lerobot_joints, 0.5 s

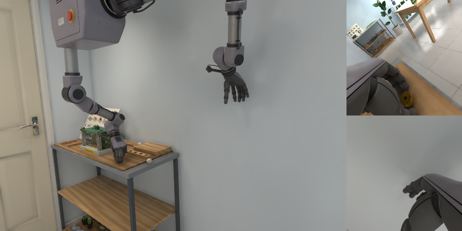R joints -65 130 103 -25 -22 153, 487 -387 366, 0 0 -100, 100 0 0, 96, tips 15 -12 123, 26 105 124, 5 106 125, -16 106 122, -40 102 103. L joints -7 4 69 41 -77 -119, 227 207 24, -1 0 -100, 25 97 0, 38, tips 15 -20 124, 23 -73 125, 5 -74 125, -11 -40 66, -27 -37 59. Torso joints 785. Base. Camera -472 -864 453, 74 66 -14, 66 -75 -4
{"right_j1.pos": -65.0, "right_j2.pos": 129.8, "right_j3.pos": 102.8, "right_j4.pos": -24.7, "right_j5.pos": -22.4, "right_j6.pos": 153.5, "right_grip.pos": 100, "right_thumb_x.pos": 15.0, "right_thumb_y.pos": -12.1, "right_thumb_z.pos": 123.1, "right_index_x.pos": 25.9, "right_index_y.pos": 105.4, "right_index_z.pos": 124.4, "right_middle_x.pos": 5.0, "right_middle_y.pos": 106.3, "right_middle_z.pos": 125.3, "right_ring_x.pos": -16.1, "right_ring_y.pos": 106.2, "right_ring_z.pos": 121.7, "right_little_x.pos": -39.7, "right_little_y.pos": 102.0, "right_little_z.pos": 103.2, "left_j1.pos": -6.9, "left_j2.pos": 3.8, "left_j3.pos": 68.9, "left_j4.pos": 40.6, "left_j5.pos": -77.1, "left_j6.pos": -119.2, "left_grip.pos": 40, "left_thumb_x.pos": 15.3, "left_thumb_y.pos": -20.2, "left_thumb_z.pos": 124.2, "left_index_x.pos": 22.8, "left_index_y.pos": -73.3, "left_index_z.pos": 125.5, "left_middle_x.pos": 5.0, "left_middle_y.pos": -73.5, "left_middle_z.pos": 125.4, "left_ring_x.pos": -11.3, "left_ring_y.pos": -39.9, "left_ring_z.pos": 65.7, "left_little_x.pos": -27.0, "left_little_y.pos": -37.3, "left_little_z.pos": 59.5, "t1.pos": 785.5, "forward.pos": 0.0, "left.pos": 0.0, "turn_left.pos": 0.0}

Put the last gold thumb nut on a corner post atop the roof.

{"right_j1.pos": -65.0, "right_j2.pos": 129.8, "right_j3.pos": 102.8, "right_j4.pos": -24.7, "right_j5.pos": -22.4, "right_j6.pos": 153.5, "right_grip.pos": 100, "right_thumb_x.pos": 15.0, "right_thumb_y.pos": -12.0, "right_thumb_z.pos": 123.1, "right_index_x.pos": 25.9, "right_index_y.pos": 105.4, "right_index_z.pos": 124.4, "right_middle_x.pos": 5.0, "right_middle_y.pos": 106.3, "right_middle_z.pos": 125.3, "right_ring_x.pos": -16.1, "right_ring_y.pos": 106.2, "right_ring_z.pos": 121.8, "right_little_x.pos": -39.7, "right_little_y.pos": 102.0, "right_little_z.pos": 103.2, "left_j1.pos": -7.0, "left_j2.pos": 3.8, "left_j3.pos": 69.1, "left_j4.pos": 40.6, "left_j5.pos": -77.2, "left_j6.pos": -119.1, "left_grip.pos": 21, "left_thumb_x.pos": 15.3, "left_thumb_y.pos": -30.8, "left_thumb_z.pos": 124.2, "left_index_x.pos": 21.6, "left_index_y.pos": -65.3, "left_index_z.pos": 125.5, "left_middle_x.pos": 5.0, "left_middle_y.pos": -66.7, "left_middle_z.pos": 125.4, "left_ring_x.pos": -11.4, "left_ring_y.pos": -39.8, "left_ring_z.pos": 65.7, "left_little_x.pos": -27.4, "left_little_y.pos": -38.0, "left_little_z.pos": 58.9, "t1.pos": 785.5, "forward.pos": 0.0, "left.pos": 0.0, "turn_left.pos": 0.0}
